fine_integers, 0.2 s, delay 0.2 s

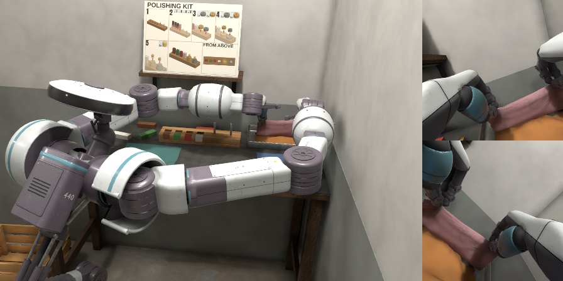R 1060 -377 913, 54 6 -84, 74 45 50, 0, tips 23 66 149, 29 83 153, 6 75 154. L 989 -208 910, 50 0 -87, -76 -47 -44, 0, tips 21 -49 153, 29 -64 154, 6 -60 154. Base. Camera -586 -866 1582, 78 46 -43, 52 -85 3
106041,-37707,91339,13680,22629,4715,0,2300,6642,14862,2931,8270,15312,576,7452,15356,98850,-20801,90988,-24065,14415,-6435,0,2107,-4943,15278,2943,-6354,15433,603,-6008,15371,0,0,0

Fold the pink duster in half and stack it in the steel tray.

104119,-38615,89744,13913,22832,4336,0,2340,7451,14466,2912,7606,15136,609,6996,15163,97309,-21469,89607,-24144,14620,-6309,0,2334,-6997,14478,2897,-5139,14889,661,-5492,15073,-3,2,-1
